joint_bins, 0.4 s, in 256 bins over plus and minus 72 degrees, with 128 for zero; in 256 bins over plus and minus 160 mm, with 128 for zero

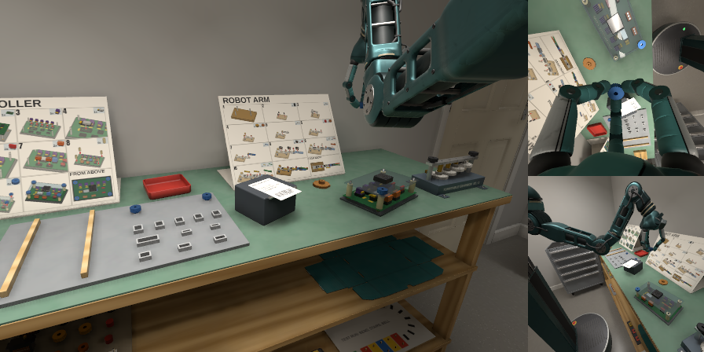R joints 29 58 88 -12 -108 -169, 552 -284 280, 0 0 -100, -68 73 0, 20, tips 0 -18 152, 16 9 152, -16 9 152. Torso joints 676. Base. Camera -7 290 365, 83 -43 -36, -45 -89 3

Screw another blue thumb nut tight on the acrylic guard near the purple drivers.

127 111 128 129 145 131 9 128 128 128 128 128 128 128 128 128 128 128 128 128
